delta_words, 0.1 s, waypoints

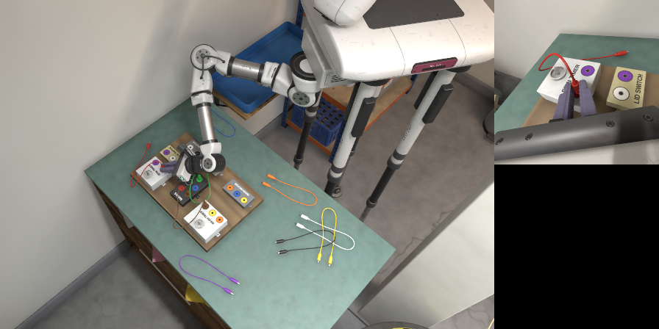R -280 1307 819, -85 49 21, 24 0 97, 11. Base. Camera 1385, 2 84 54, 100 -2 0

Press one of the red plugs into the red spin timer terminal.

R open 10
